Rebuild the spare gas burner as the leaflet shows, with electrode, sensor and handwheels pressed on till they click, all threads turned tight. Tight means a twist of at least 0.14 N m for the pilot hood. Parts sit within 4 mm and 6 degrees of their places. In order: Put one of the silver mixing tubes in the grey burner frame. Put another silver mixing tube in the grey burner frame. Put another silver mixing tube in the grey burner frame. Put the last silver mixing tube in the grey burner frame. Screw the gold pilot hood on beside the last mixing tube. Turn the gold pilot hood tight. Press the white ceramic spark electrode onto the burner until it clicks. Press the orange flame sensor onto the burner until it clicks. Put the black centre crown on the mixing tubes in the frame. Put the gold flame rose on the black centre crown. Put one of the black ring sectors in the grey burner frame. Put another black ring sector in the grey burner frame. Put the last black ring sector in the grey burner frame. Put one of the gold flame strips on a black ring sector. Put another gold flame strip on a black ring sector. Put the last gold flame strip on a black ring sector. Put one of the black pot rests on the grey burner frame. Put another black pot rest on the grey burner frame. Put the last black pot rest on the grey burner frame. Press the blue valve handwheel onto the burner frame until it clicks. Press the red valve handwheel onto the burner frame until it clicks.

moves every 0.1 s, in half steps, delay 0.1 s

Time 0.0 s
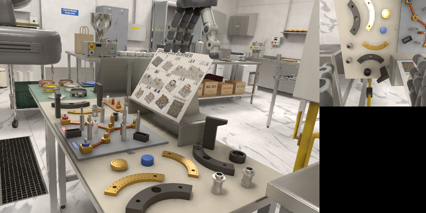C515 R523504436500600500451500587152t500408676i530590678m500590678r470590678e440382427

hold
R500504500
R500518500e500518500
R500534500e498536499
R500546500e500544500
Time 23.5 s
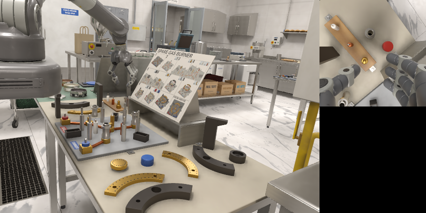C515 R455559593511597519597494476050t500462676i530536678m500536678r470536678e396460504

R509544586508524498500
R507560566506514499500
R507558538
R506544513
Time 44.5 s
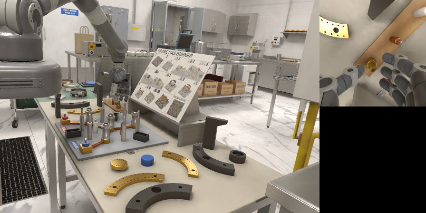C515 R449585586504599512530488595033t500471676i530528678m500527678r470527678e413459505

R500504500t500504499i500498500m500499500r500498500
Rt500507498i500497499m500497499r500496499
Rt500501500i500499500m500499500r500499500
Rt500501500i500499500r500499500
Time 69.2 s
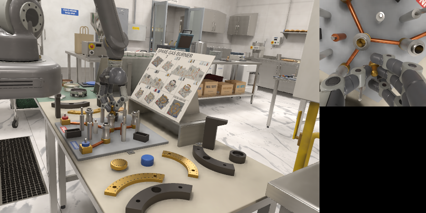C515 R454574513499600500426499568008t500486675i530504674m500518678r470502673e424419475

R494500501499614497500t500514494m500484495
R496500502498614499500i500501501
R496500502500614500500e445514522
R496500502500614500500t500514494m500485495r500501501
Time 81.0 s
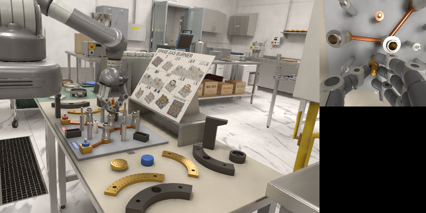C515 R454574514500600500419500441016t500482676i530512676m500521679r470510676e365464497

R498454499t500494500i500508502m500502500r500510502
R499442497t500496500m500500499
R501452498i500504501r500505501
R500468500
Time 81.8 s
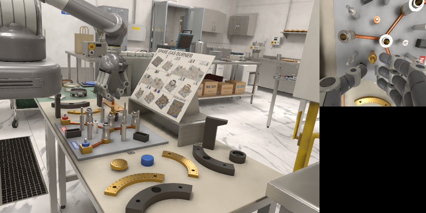C515 R453561514500600500419500441022t500476676i530521678m500522678r470522678e364456492

Ri500501501r500501500
Rt500490504i500514504m500510504r500515504
Rt500468507i500547505m500532506r500547505
Rt500445504i500578493m500550504r500577494
Rt500444498i500584478m500557496r500583477
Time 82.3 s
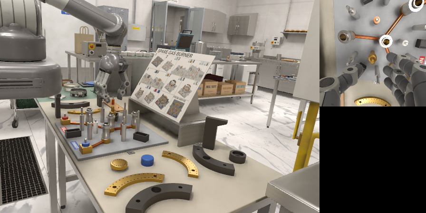C515 R453561514500600500419500441075t500451683i530563684m500550684r470564684e364455492

Rt500456493i500559475m500541494r500559474
Rt500476493
Rt500488496i500512490r500512490
Rt500495498r500505496
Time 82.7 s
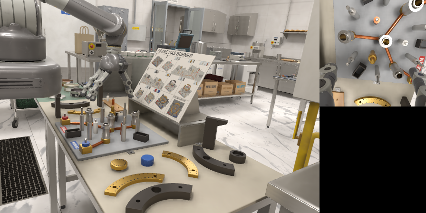C515 R453561514500600500419500441152t500410677i530622659m500590679r470622659e364455492

R500500500500496500500t500502499m500496499
R500502500500476500500t500511500i500501499m500488500
R500502500500456500500t500511499
R500502500500448500500t500510499m500489499
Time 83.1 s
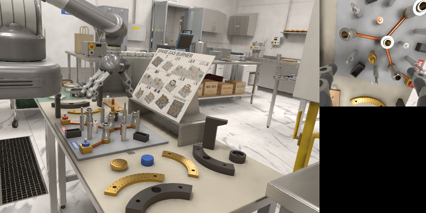C515 R453561514500600500435500424137t500419676i530625657m500579679r470625657e366453492

R500502500500448500500t500508499m500490499
R500504500500448500500t500507500m500489500
R502504501500448500500t500507500m500488500e515480495
R500504500500448500500t500507500m500488500
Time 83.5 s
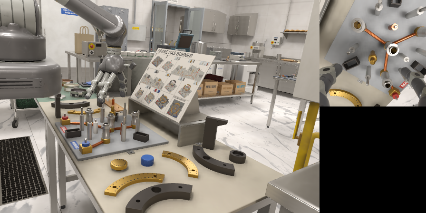C515 R454562514500600500466500406118t500426676i530625657m500567678r470625657e370447491

R501502498500448500500t500507500m500488500
R499502497500450500500t500508500m500488500
R500504500500450500500t500508500m500488500
R500504500500448500500t500509500m500488500
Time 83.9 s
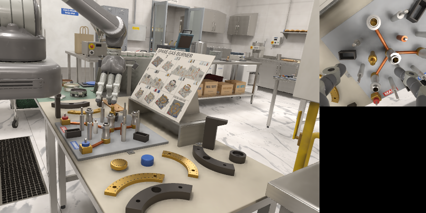C515 R454563514500600500512500401092t500435676i530625657m500550678r470625657e374441489

R500502500500448500500t500509500m500488500
R501502498500448500500t500510500m500488500
R500506500500452500500t500510500m500488500e518484495
R500516500500472500500t500510500m500488500
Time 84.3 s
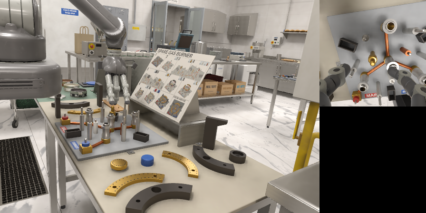C515 R454565514500600500548500412068t500445676i530625657m500537678r470625657e379436487

R500528500500492500500t500510500m500489500
R500546500t500511500m500495500
R501558498t500512500m500496500
R498550499t500512500
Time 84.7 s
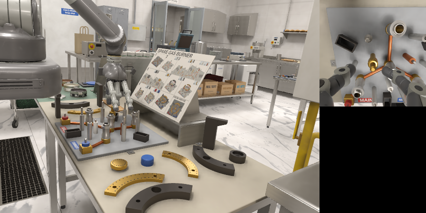C515 R454574514500600499549499413050t500456676i530625657m500529678r470625657e382441492

R500534500t500513500
R500516500t500501499m500498499
R500504500t500508498i500497503m500487496r500497502
Rt500505499i500501500m500499500r500499500
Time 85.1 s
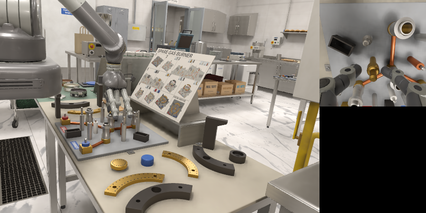C515 R454579514500600500549500413037t500464676i530624657m500525677r470624657e382444494

Rt500508498i500499501m500492498r500499501
Rt500510498i500494505m500487496r500495505
Rt500514496i500491508m500478492r500492506
Rt500514495i500492507m500476490r500493506
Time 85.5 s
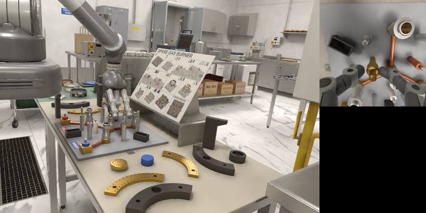C515 R454579513500600499549499413021t500475674i530617664m500519676r470619662e383444494

Rt500515495i500494504m500474489r500492506
R498500503502504501500i500494504m500474489r500492505
R498498503502524501500r500492505e485512505
R499498502500548500500i500501500r500492505
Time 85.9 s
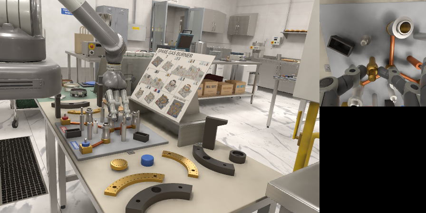C515 R454579513500600500541500409019t500476674i530606672m500519676r470609669e381445494

R498500503500558500500r500492505
R498500503500560500500i500502498m500473488r500492505
R499500502500560500500i500499500r500492504
R501500503503560499500i500496502
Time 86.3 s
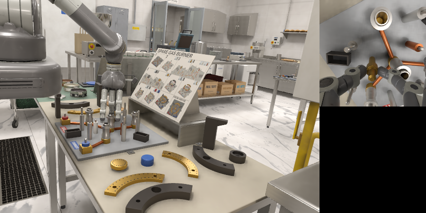C515 R453579513500600499498499400019t500476674i530607670m500519676r470601674e376451496

R501500503503560499500i500494504r500496502
R498500503500556500500i500493504r500495502
R497502505500534500500
R498500503502512501500i500499500
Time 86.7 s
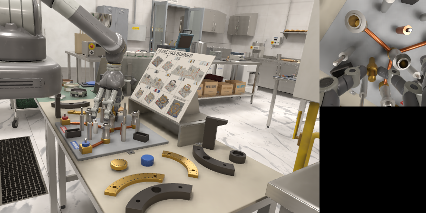C515 R454578513500600499463499407019t500476674i530600675m500519677r470596676e373455496

Ri500499500
Ri500498500
R498502503501502498500t500511497i500498501m500479492
Rt500504499i500501500m500493498
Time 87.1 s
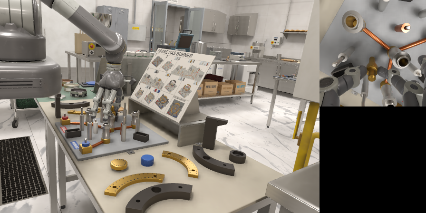C515 R454578513500600500462500408019t500476674i530598675m500519677r470595676e373455496

Rt500499500m500501500
Rt500498500m500501500
R499498502
R500482500t500499500e496494495
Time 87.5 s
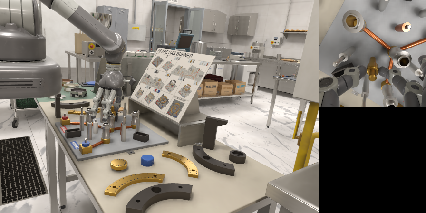C515 R453578514500600500461500408024t500475674i530600674m500522677r470595676e373455496

R501462503e494480487
R496444517500498500500t500503500m500498499e490470479
R490436534500494500500t500500501i500511493m500503500r500514493e486470477
R484454566497482498500t500499501i500514491m500504500r500517491
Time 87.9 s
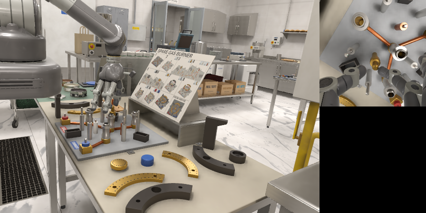C515 R453567518501600501463501407022t500476674i530602674m500521677r470597675e370449492

R477478595496468495500t500497501i500515490m500505501r500517490
R473492604497458493500t500498501i500515489r500516489
R472494606497452493500t500498501i500511491r500513490
R472494603498450492500i500508493r500510492
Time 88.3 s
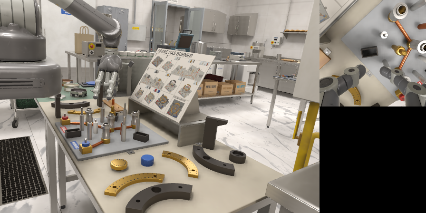C515 R446563543506600498498498400029t500473675i530621660m500525678r470620661e369452493

R473494604501450491500
R472494606503450492500r500503497e503524514
R474494602503452492500i500501499
R473494601503450492500
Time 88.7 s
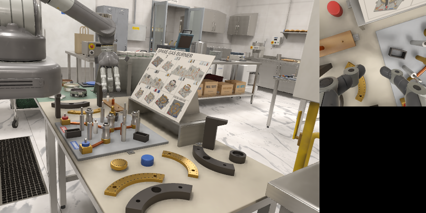C515 R441562563512599501531497405030t500472676i530624657m500525678r470624657e370457496

R473494604504450491500
R473494604505450492500
R474494602506450494500
R474494602509450494500
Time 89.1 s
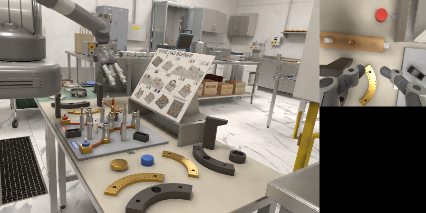C515 R435561587516598508565495424030t500472676i530624657m500525678r470624657e376463501

R476494604509450494500
R474502602508452495500
R477514599508456495500e548556526
R482536583508468498500e548570526
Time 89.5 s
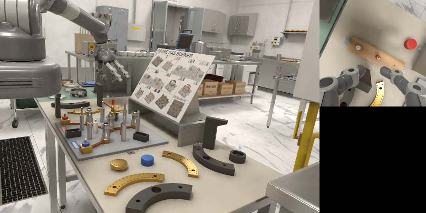C515 R430561610516597518588494452030t500472676i530624657m500525678r470624657e386473506

R484556568507480500500
R492556542504490500500
R498548518
R500526504
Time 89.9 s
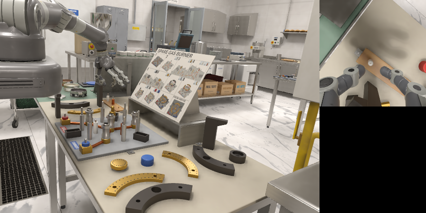C515 R427573620515597521592494461030t500472676i530624657m500525678r470624657e396488510

hold
hold
hold
R503514499
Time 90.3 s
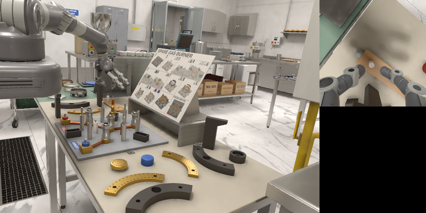C515 R427574620515597522592495461030t500472676i530624657m500525678r470624657e396488510

R500530500
R500548500
R500558500
R501552498
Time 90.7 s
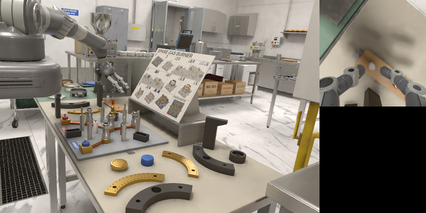C515 R427584620515597521592495461030t500472676i530624657m500525678r470624657e398495510

R503534499
R500516500
hold
hold
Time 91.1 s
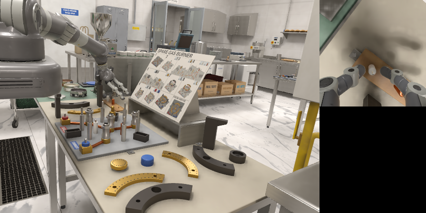C515 R427589620515597522592495461030t500472676i530624657m500525678r470624657e400498510

hold
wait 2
Re506488499
hold
Re512488500
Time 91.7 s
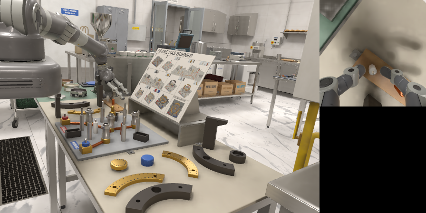C515 R427588620514597522592495461030t500472676i530624657m500525678r470624657e400496511

hold
Re512490500
hold
Re512490500
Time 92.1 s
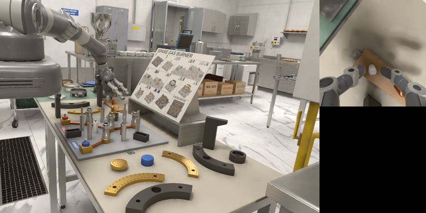C515 R427589620514597522592495461030t500472676i530624657m500525678r470624657e402494511

hold
Rt500508500m500492500e512492500
Rt500511500m500489500
R502500501t500511500m500489500
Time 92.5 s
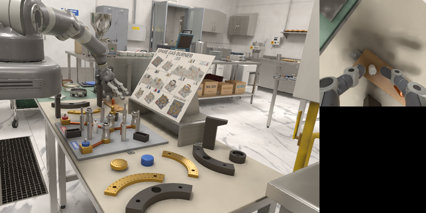C515 R427588620514597522592495461024t500475676i530624657m500522678r470624657e405493511

Rt500507498i500498502m500490496r500498502
R500500500t500516493i500496504m500475488r500496504
Rt500526486i500493506m500460476r500493506
Rt500529485i500492506m500458474r500492506
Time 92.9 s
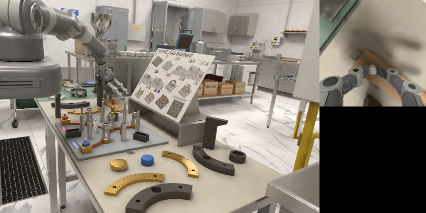C515 R427589620515597522592495461010t500482675i530622659m500515677r470622659e405493511

Ri500492506m500458474r500492506
R500490500i500492506r500492506
R500476500i500492505r500492505
R500452500i500492505r500492505
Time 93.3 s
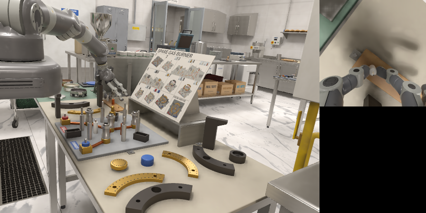C515 R427587620515597522592495461009t500483674i530612667m500515677r470612666e405491511

R499426497i500492505r500492505
R499406497i500492505r500492505
R501398498i500492505r500492505
R503406488i500492504r500491504
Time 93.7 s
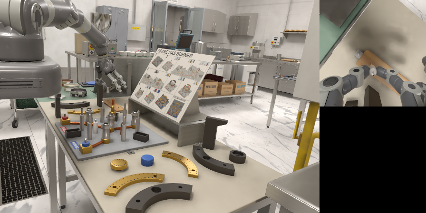C515 R427570620514596522592495461009t500483674i530603672m500515677r470603672e403477510

R504422464498504499500
R504440443500508500500e474392467
R505468425500516500500i500497501r500499501
R510494411498524499500
